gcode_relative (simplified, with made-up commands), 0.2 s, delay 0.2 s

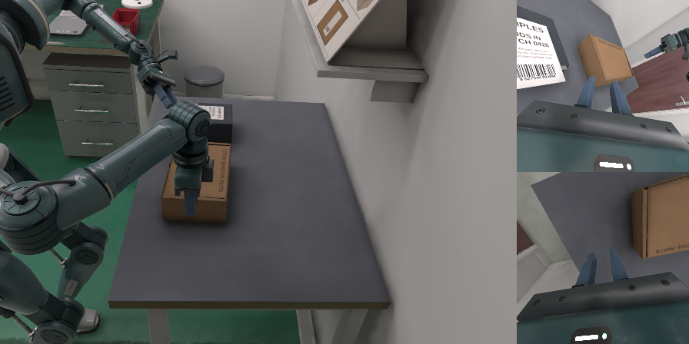R 519 -176 971, 0 1 -100, 4 100 1, 25. L 426 252 954, 53 -75 -39, -51 -65 56, 28. Base. Camera 585 -843 1605, 8 78 -63, 100 -3 8

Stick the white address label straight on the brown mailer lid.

T2 G91 G1 X-5.8 Y18.3 Z-6.7 A-9.4 B6.6 C5.3 S28.0
